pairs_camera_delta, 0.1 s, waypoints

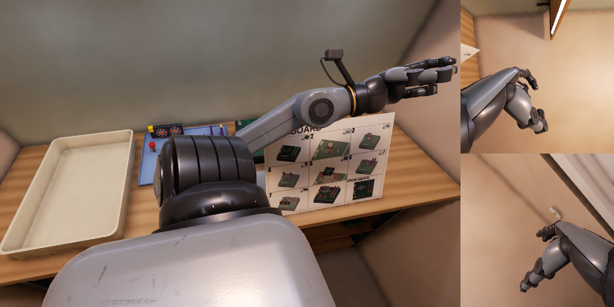R 511 324 -53, 66 -54 53, 75 44 -49, 96, tips 17 -13 122, 29 106 123, 6 107 125, -18 107 121. L 370 -140 349, 72 0 -70, -65 35 -67, 28, tips 17 -15 108, 27 -77 109, 6 -44 75, -13 -40 67. Head 79 49. Camera 677, 0 -66 -75

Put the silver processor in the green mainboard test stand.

R: position x=+0 y=-1 z=+1 rotation rx=+0.0 ry=+0.4 rz=+0.5 | L: position x=-18 y=-36 z=+7 rotation rx=-19.0 ry=+5.8 rz=-1.4 grip=-1 thumb thumb_x=+0 thumb_y=+0 thumb_z=+0 index index_x=+0 index_y=+0 index_z=+0 middle middle_x=+0 middle_y=+0 middle_z=+0 ring ring_x=+0 ring_y=+0 ring_z=+0 | head pan=-0.2 tilt=+0.0
